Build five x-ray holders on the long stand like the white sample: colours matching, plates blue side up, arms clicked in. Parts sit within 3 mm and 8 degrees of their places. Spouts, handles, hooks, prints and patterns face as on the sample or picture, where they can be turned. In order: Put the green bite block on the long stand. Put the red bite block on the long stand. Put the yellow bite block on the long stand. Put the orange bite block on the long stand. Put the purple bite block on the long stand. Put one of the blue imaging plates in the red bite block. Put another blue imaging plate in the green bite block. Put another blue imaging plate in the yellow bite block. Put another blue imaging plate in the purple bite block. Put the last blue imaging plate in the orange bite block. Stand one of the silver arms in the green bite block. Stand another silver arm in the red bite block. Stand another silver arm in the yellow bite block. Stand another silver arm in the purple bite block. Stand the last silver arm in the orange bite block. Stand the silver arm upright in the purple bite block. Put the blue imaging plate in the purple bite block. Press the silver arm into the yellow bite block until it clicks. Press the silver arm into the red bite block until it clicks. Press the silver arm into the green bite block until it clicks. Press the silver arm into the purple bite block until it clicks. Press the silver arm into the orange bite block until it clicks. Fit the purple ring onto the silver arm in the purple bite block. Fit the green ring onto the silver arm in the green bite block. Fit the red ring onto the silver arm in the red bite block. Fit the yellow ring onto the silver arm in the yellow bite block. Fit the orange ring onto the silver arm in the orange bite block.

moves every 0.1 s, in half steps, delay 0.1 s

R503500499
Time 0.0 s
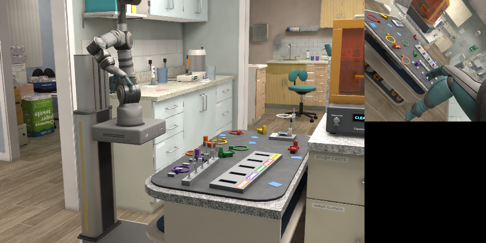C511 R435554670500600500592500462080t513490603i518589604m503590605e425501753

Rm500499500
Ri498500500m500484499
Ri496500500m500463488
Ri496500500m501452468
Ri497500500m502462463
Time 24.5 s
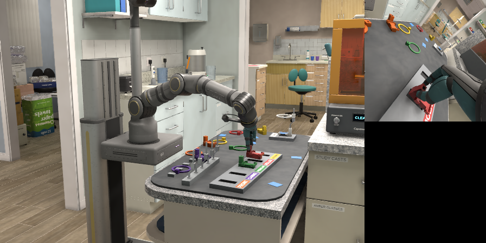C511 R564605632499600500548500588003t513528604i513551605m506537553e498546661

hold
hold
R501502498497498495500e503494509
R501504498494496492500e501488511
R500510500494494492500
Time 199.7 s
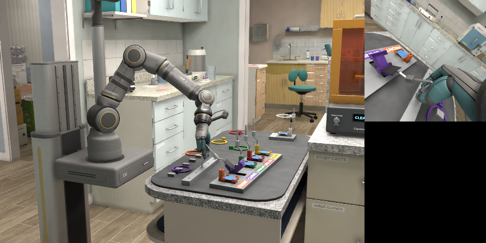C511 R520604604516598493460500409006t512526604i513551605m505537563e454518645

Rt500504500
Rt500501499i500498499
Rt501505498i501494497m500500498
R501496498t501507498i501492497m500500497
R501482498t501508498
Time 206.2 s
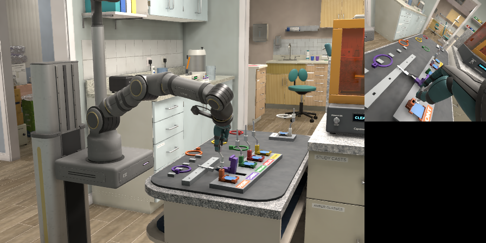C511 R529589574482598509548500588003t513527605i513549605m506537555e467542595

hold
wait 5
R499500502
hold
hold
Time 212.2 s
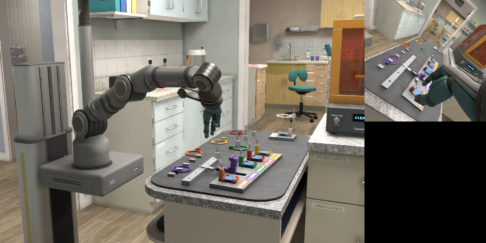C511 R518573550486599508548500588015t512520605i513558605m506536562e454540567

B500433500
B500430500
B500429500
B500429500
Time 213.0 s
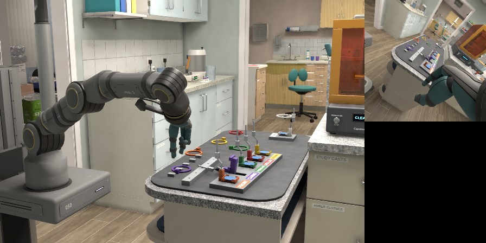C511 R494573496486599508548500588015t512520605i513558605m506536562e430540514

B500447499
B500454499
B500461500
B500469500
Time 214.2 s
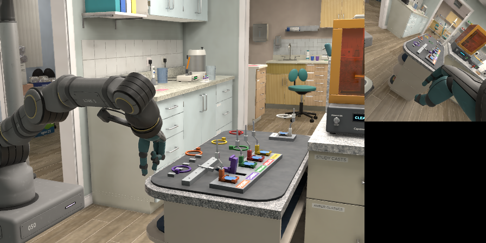C511 R482573469486599508548500587015t512520605i513558605m506536562e419540489

B513500500
B525500500
B537500500
B547500500
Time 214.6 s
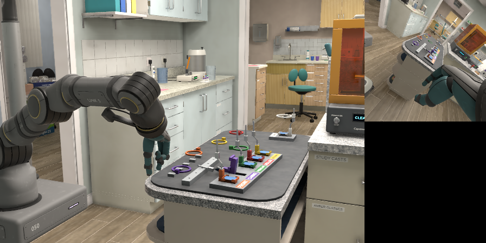C511 R488573466486599508549500587015t512520605i513558605m506536562e428540485

B554500500
B560501500
B565501501
B567501501
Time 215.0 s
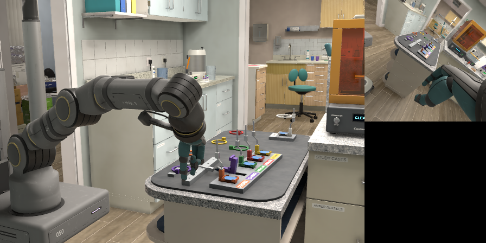C511 R507573458486599508549500587015t512520605i513558605m506536562e444540478

B566500500
B563500500
B558500500
B551501500
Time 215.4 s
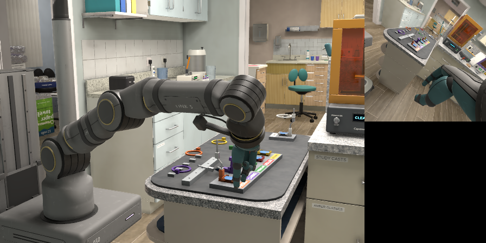C511 R536573445486599508548500588015t512520605i513558605m506536562e476540465

B542500500
B532500500
B520500500
hold
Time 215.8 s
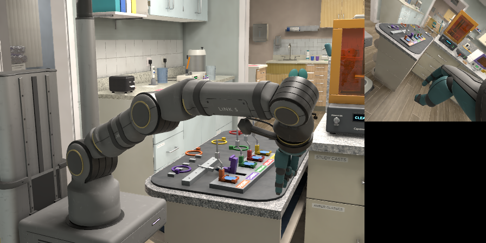C511 R551573438486599508548500588015t512520605i513558605m506536562e489540459

hold
hold
hold
hold
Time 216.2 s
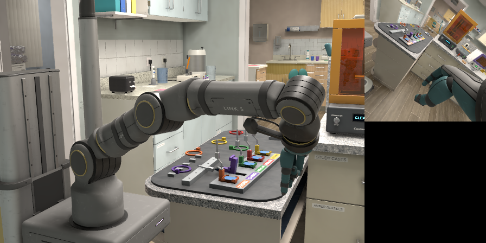C511 R551573438486599508548500588015t512520605i513558605m506536562e489540459

hold
hold
R503496524492500500500
R504492554484500499500
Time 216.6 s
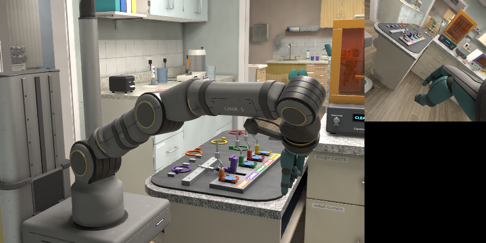C511 R552573439486599507548501587015t512520605i513558605m506536562e488538460

R505484592473498498500
R503482616466498495500
R505480631462496494500
R503482637462496494500
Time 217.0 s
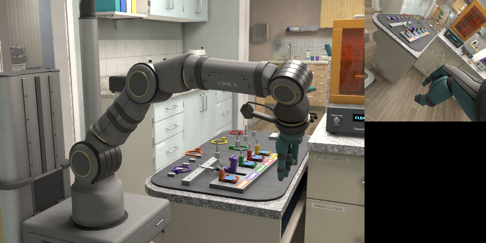C511 R553571455488599491548514587015t512520605i513558605m506536562e483525472

R501484637464494495500
R498486638466494494500
R494488639469492490500
R492492638472492489500
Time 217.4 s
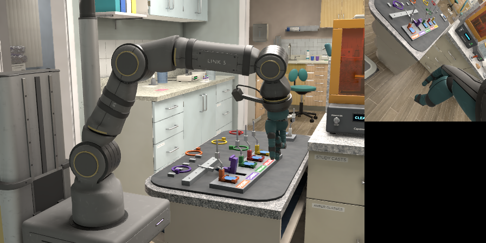C511 R553568482493594466545533583015t512520605i513558605m506536562e470514489

R488494637476492488500
R485496634481492488500
R481498634485490487500
R477500633488490486500
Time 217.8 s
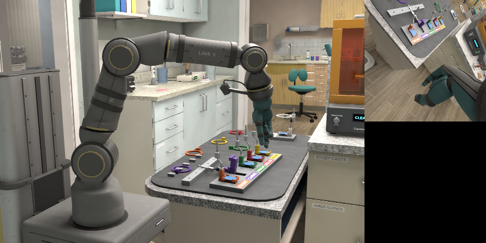C511 R551567507502588453544541580015t512520605i513558605m506536562e464511496

R473504632491490482500
R469506631493492481500
R465508630498492480500
R464510627500492481500
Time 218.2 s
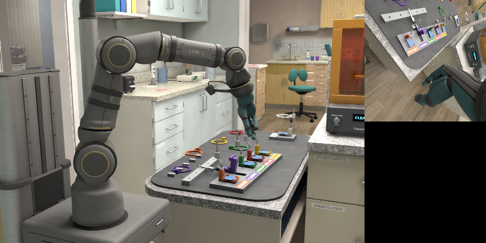C511 R546568531515585449544540580015t512520605i513558605m506536562e460511499

R460512626503492478500
R458512625505492477500
R455514624508492475500
R453516623510494476500
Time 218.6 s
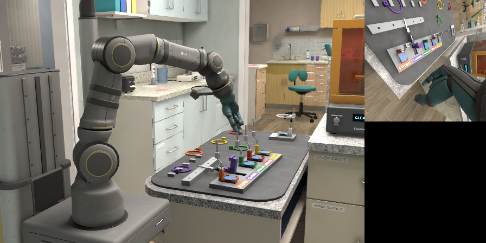C511 R539570554529583452546532583015t512520605i513558605m506536562e458511502

R451518623510494476500
R451520623512494474500
R451520621512496474500
R449520620515496473500
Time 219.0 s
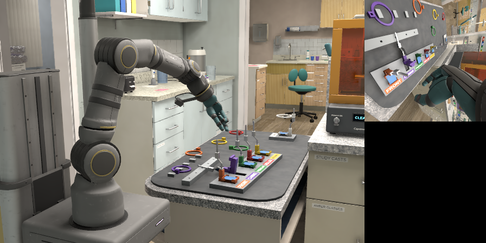C511 R530574577543580458547520586015t512520605i513558605m506536562e460512508

R449520620515498473500
R449524616515498471500
R459536596512498474500
R469552572509498478500
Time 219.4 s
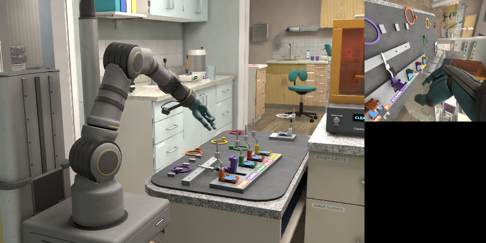C511 R522578599557574465548505588015t512520605i513558605m506536562e462516520

R485574539504498482500
R497594516498500487500
R504604499495500490500
R506604494497500491500
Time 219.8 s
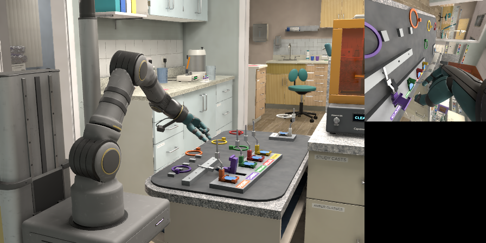C511 R520591604563569465548501588015t512520605i513558605m506536562e464521527

R504588493496500492500e504532541
R504568495498500493500
R503538497
hold
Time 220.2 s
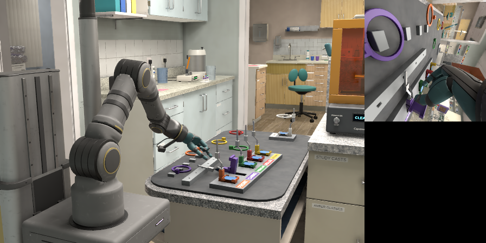C511 R521607604567565463548500588015t512520605i513558605m506536562e465527534

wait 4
R501498496
hold
hold
hold
R504512495501498503500
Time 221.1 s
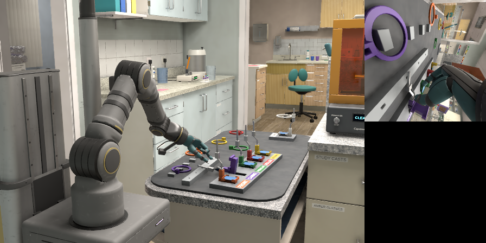C511 R521608603567565464548500588015t512520605i513558605m506536562e465527535

R508526494
R511536493501500504500
R511536493501500504500
R508530494
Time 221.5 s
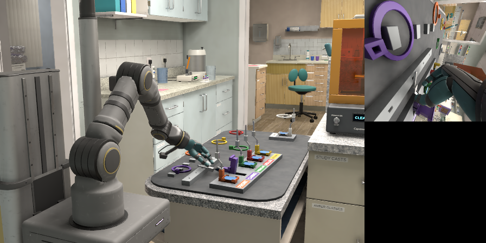C511 R523613603565566464548501588015t512520605i513558605m506536562e467529537

R506524494
hold
R501506496
R501500498
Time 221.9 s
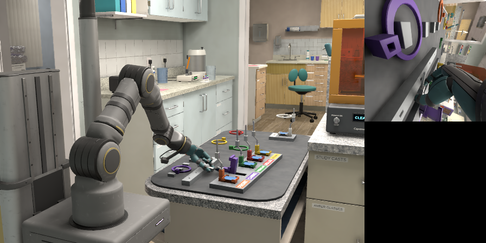C511 R523616602565567464548501588015t512520605i513558605m506536562e467531538

hold
hold
Rt500506500i500495500
hold
Rt500506500i500494500
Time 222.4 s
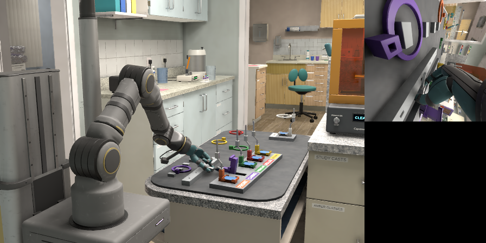C511 R523617602565567464547501588009t512524605i513555606m506536562e467531538

Rt501506500i501494500
Rt501505500i501494500
hold
Rt501505498i501495498
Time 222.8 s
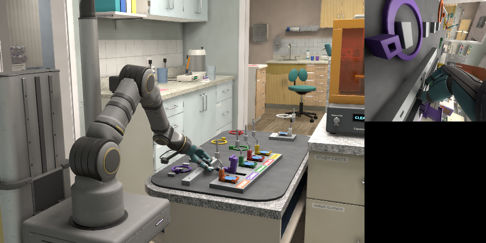C511 R523616602565567464547501588003t513528605i513551606m506536562e467531538

Rt501509496i502491496m500500498
Rt501512495i502488495m500500497
hold
R501496498503500503500m500500497
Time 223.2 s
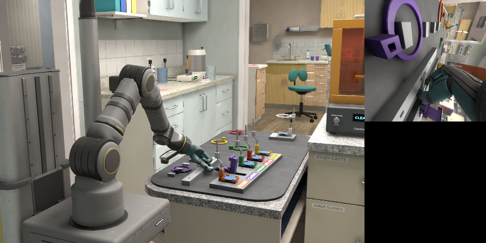C511 R523617602565567464547501588001t513529604i514550605m506536560e467531538

R503490497507500511500m500500497
R504482495511500518500
R506478494514500523500
R508476494515500526500m500500497
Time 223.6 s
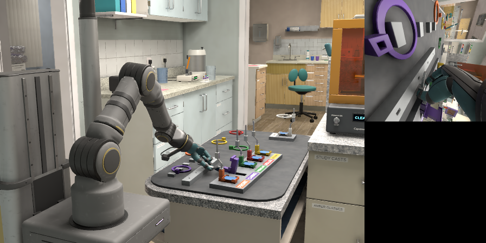C511 R524615602559574468547500588001t513529604i514550605m506537557e468528534

R508476494514500528500
R511474493514500528500
R511472493516500528500
R513472492516500528500m500501498
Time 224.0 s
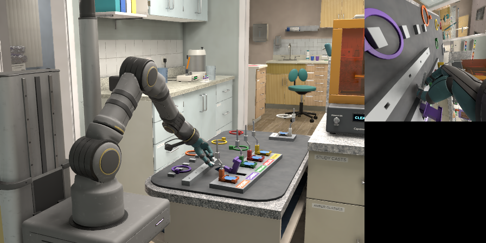C511 R525611601545586476548500588001t513529604i514550605m506537554e471524528

R515472492516500528500
R517472493516500528500
R518474491516500528500
R518476489516500528500
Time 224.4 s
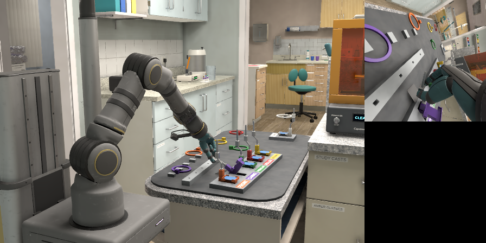C511 R527606601529595485548500588002t513529604i514550605m506538553e475522521

R518476489514500528500
R520478490514500528500
R521478488516500528500
R521482488514500528500
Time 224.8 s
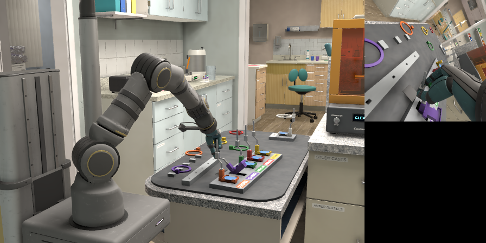C511 R530603599512599494548500588002t513529604i514550605m506538553e482524514

R516484488512500523500
R511488493508500515500
R506492495506500508500
hold
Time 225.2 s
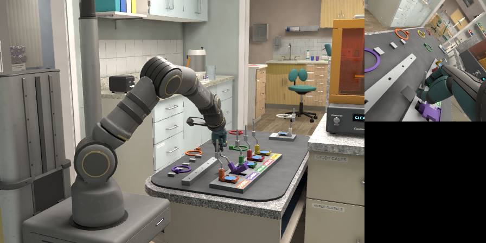C511 R532600598501600500548500588002t513529604i514550605m506538553e487526509

hold
hold
R504498495505500506500
R507494492507500511500
R509490490510500516500
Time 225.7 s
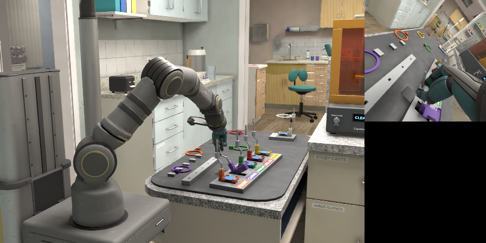C511 R532600598499600501548500588002t513529604i514550605m506538553e489527507

R511488491512500516500
R511490493513502519500
R509490492513502519500
R508490494511500518500
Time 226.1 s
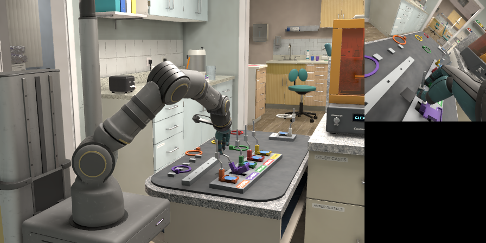C511 R533599597488599508548499588002t513529604i514550605m506538553e493530503

R506490494511500518500
R506492494510500520500t502511497
R508492494510500520500
R511494493510500520500
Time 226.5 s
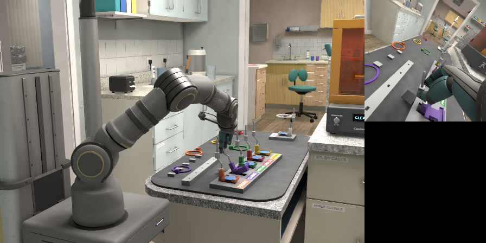C511 R534597597476596515549499587002t513529604i514550605m506538553e497535499

R511494493511500518500
R511494491511500518500
R511496491510500516500
hold
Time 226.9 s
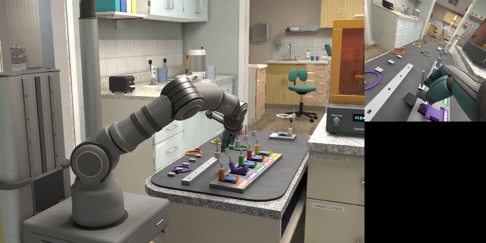C511 R536596596467592520549499587002t513529604i514550605m506538553e500539497

R504498495
hold
hold
hold
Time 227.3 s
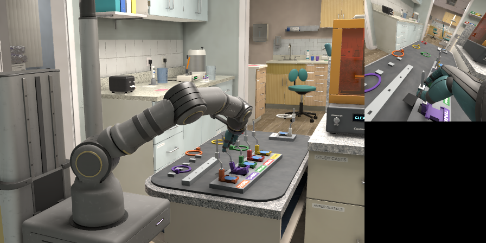C511 R537596595463590523549498587002t513529604i514550605m506538553e502541496

hold
R498498499
hold
R498500499
R498500499
hold
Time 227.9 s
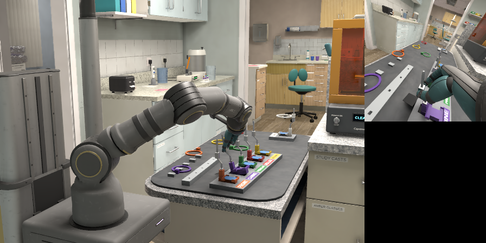C511 R536596596463590523549498587002t513529604i514550605m506538553e502541496

hold
R499496497501500503500t502513496i501488496
R499494497503500505500t502514495i502487495
R501494498504500508500
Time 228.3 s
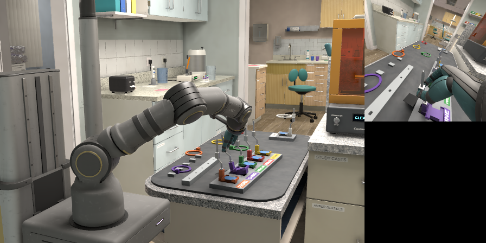C511 R536596596462589523549499587002t513529604i513550605m506538553e502541496

R501496498505500510500
R501498498505500510500
R499500497505500510500
R499498497505500510500
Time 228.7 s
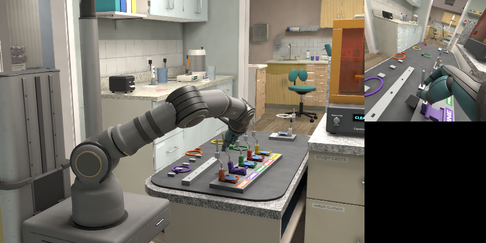C511 R536596596457587525549499587001t513530604i514550605m506538553e503543495

R499498497506500508500
R501498498505500506500
hold
hold
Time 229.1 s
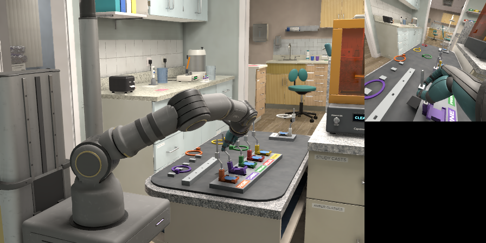C511 R536596596453584528549499587001t513530604i514550605m506538553e504545494

R503498497503500505500
R506498494504500508500t502511496i502488495
R509500490505500510500
R509500490506500508500i502489496
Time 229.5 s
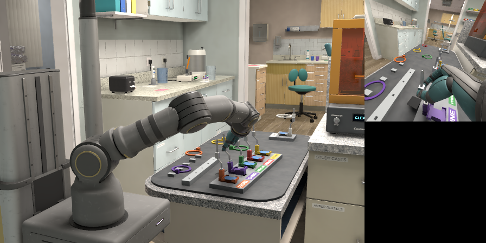C511 R537595595450582529549499587002t513529604i514550605m506538553e505546494

R511500491506500508500t502510497i501490497
R511498493506500508500
R509498492503500509500
R508498494504500508500
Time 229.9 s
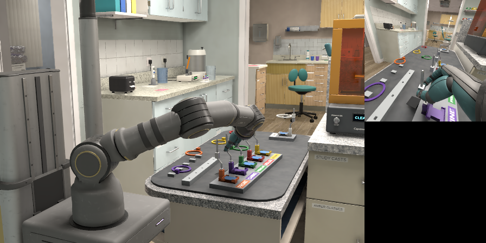C511 R539596594445578532549499587002t514529604i513550605m506538553e506550493

R506500495
hold
hold
hold
Rt501505499i501495499
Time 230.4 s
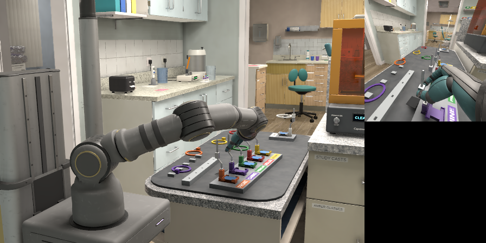C511 R539596594444576533549499587002t514529604i513550605m506538553e507551493

Rt500500499i500499500
Rt500499500i500501500
Rt500498500i500501500
Rt500498500i500502499
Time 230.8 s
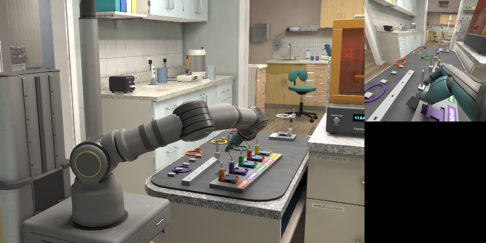C511 R539596594444576533549499587005t513527604i513551606m506538553e507551493

Rt501497500i500503500
Rt500494500i499506500m500499504
Rm500500505
Rm499500506
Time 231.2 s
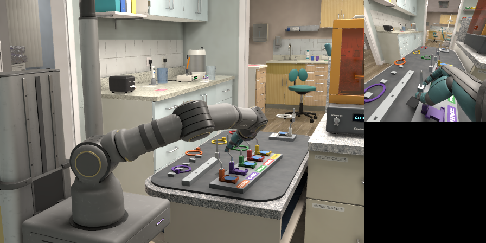C511 R539596594444576533549499587011t513522604i513556605m506537555e507551493

R499498497t499498500i500502500m500500502
Rm500499504
hold
R506490495m500500504
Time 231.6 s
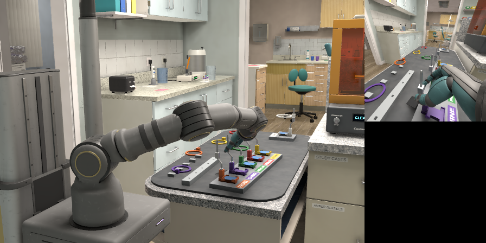C511 R539596594444576533549499587014t513521604i513558605m506536560e507551493

R514478490
R521464486
R522454484499500497500
R516440488494500492500
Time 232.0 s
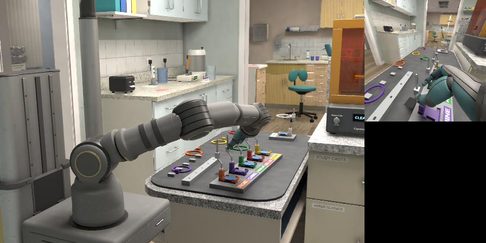C511 R542590592445577533549499587014t513521604i513559605m506537562e506550493

R508420494489500482500
R501416498488500479500
R498426499490500480500
R498448499493500487500
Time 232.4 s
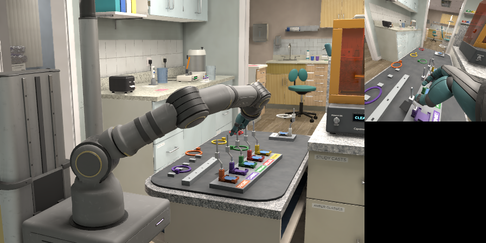C511 R544579591452583528549499587014t513521604i513559605m506537562e503543495

R498472499496500492500
hold
hold
hold
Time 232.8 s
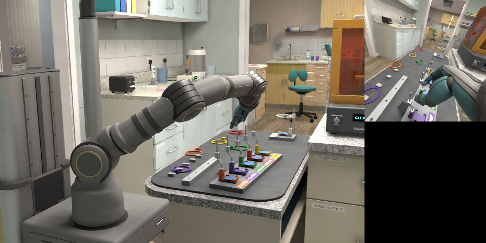C511 R544574591456586526549499587014t513521604i513559605m506537562e501539497

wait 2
Rt500496501i500505501
Rt500487502i499514502
Rt500477501i500521500
Rt500474498i500525497
Rt501480497
